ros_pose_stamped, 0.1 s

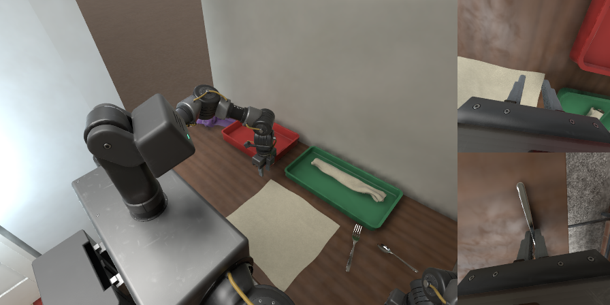R 450 -467 840, 0 0 -100, 2 -100 0, 7. L 587 187 909, 3 0 -100, 100 1 3, 34. Base. Camera 10 -310 1755, 44 58 -68, 73 -67 -9
right_pose: {position: {x: 0.4498, y: -0.4666, z: 0.8398}, orientation: {x: 1.000, y: 0.009, z: -0.002, w: 0.001}}
right_gripper: {position: 0.0067}
left_pose: {position: {x: 0.5873, y: 0.1866, z: 0.9093}, orientation: {x: 0.704, y: 0.710, z: 0.010, w: 0.011}}
left_gripper: {position: 0.0345}
base: {forward: 0.0000, left: 0.0000, turn_left: 0.000}

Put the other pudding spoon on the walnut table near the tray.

right_pose: {position: {x: 0.4506, y: -0.4629, z: 0.8599}, orientation: {x: 1.000, y: 0.009, z: -0.002, w: 0.000}}
right_gripper: {position: 0.0039}
left_pose: {position: {x: 0.5872, y: 0.1866, z: 0.9095}, orientation: {x: 0.704, y: 0.710, z: 0.010, w: 0.011}}
base: {forward: -0.0002, left: 0.0000, turn_left: 0.000}
